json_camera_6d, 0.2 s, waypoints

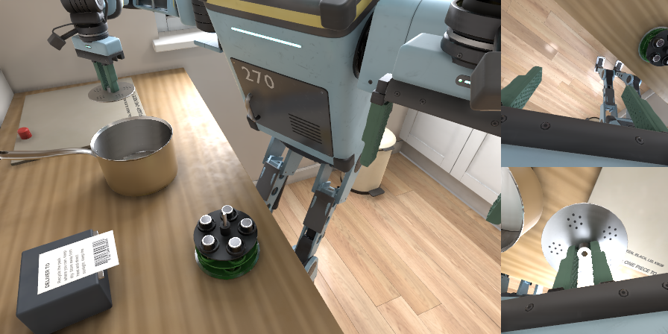R -360 -208 798, 1 77 64, -88 -30 37, 18. L 174 10 303, 1 77 64, -74 -42 52, 110. Base. Camera 506, -1 -77 -64
{"right": {"position": [-0.360, -0.208, 0.798], "rotation": [-0.473, 0.568, -0.674, -0.881, -0.300, 0.366], "gripper": 0.018}, "left": {"position": [0.174, 0.010, 0.303], "rotation": [-0.667, 0.478, -0.571, -0.745, -0.421, 0.518], "gripper": 0.110}, "base": [0.000, 0.000, 0.000]}

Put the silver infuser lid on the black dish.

{"right": {"position": [-0.332, -0.181, 0.761], "rotation": [-0.458, 0.573, -0.680, -0.889, -0.290, 0.354], "gripper": 0.013}, "left": {"position": [0.174, 0.011, 0.303], "rotation": [-0.667, 0.478, -0.571, -0.745, -0.422, 0.517], "gripper": 0.110}, "base": [0.000, 0.000, 0.000]}
